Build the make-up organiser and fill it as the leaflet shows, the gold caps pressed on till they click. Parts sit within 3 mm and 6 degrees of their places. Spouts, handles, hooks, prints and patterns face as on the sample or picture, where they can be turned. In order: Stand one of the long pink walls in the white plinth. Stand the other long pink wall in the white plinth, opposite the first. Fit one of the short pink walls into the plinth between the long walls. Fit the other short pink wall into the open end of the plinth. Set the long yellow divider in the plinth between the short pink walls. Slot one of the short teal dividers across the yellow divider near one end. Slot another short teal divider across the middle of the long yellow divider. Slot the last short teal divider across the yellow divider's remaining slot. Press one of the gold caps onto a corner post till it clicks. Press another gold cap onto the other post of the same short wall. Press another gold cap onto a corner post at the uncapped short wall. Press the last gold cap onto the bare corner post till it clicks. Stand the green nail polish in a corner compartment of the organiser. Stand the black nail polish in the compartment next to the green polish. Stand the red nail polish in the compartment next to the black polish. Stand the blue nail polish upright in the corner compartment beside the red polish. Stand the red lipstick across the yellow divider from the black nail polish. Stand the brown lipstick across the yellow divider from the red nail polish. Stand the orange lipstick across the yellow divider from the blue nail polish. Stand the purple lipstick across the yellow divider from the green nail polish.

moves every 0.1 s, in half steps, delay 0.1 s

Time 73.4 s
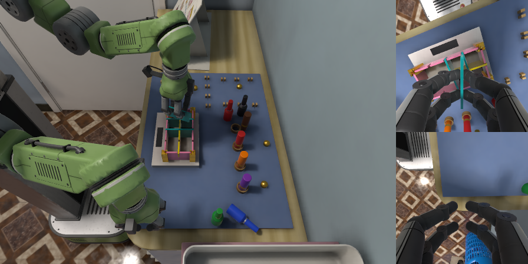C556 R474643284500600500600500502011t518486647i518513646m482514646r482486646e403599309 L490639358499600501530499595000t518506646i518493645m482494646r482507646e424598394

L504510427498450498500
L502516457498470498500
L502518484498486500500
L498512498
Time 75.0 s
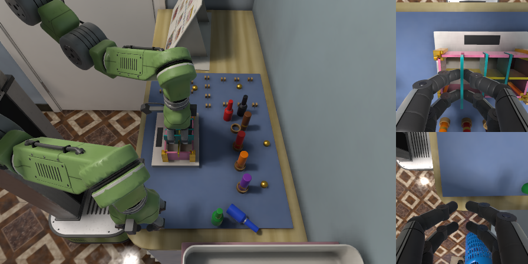C556 R474643284500600500600500502011t518486647i518513646m482514646r482486646e403600309 L491650345499600499501501600000t518506646i518493645m482494646r482507646e428605386

hold
L496504503
hold
hold
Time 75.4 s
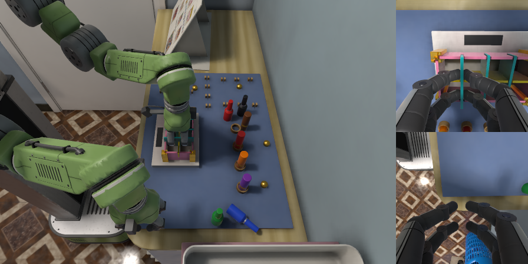C556 R474643284500600500600500502011t518486647i518513646m482514646r482486646e404599309 L491651345500600499501501600000t518506646i518493645m482494646r482507646e428605386

hold
L498510502
L498522502
L498522502
L498512500
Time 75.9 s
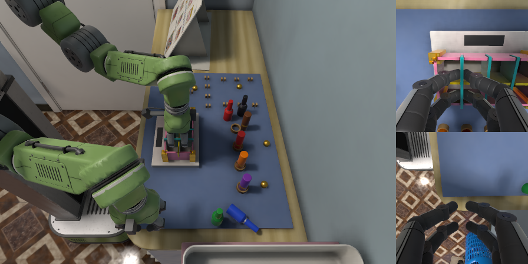C556 R474643284500600500600500502011t518486647i518513646m482514646r482486646e404599309 L491655345499600499501501600000t518506646i518493645m482494646r482507646e427607387

L498504502
hold
hold
hold
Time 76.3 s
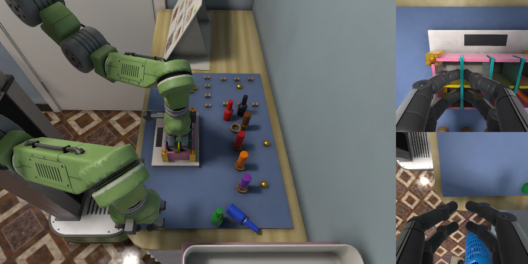C556 R474643284500600500600500502011t518486647i518513646m482514646r482486646e404599309 L491656345500600499501501600000t519506646i518493645m482494646r482507646e427607387

Lt500485492i500521488m500523487r500478488
L498502502500502500500t500501500i500501500m500501500r500499500
L498502502500500500500i500499500m500499500r500501500
Lt500501500i500499500m500499500r500501500
Lt500501500i500499500m500499500r500501500
L498498502t500502500i500498500m500498500r500502500
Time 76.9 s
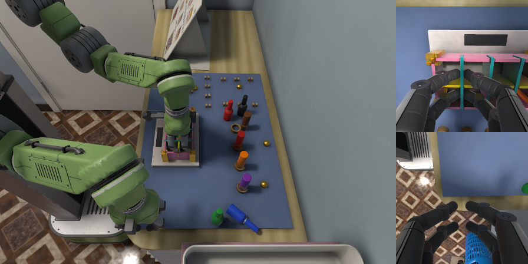C556 R474643284500600500600500502011t518486647i518513646m482514646r482486646e404599309 L491656345500600499501501600003t519509646i518490646m482491647r482510646e427607387

L498484502t500503499i500497499m500497499r500503499
L498468502
L498458500t500502500i500499500m500497500r500502500
L496460501i500499501
